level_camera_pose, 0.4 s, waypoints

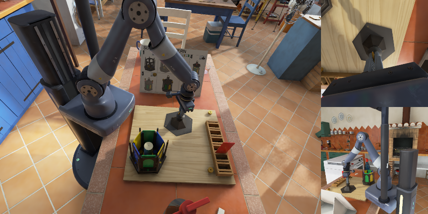R 166 643 523, 0 100 1, -33 -1 95, 5. Base. Camera 748, 6 75 66, 100 -8 0
R541661381500600501467499595005 B500500500

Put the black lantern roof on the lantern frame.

R539630378500600501469499595000
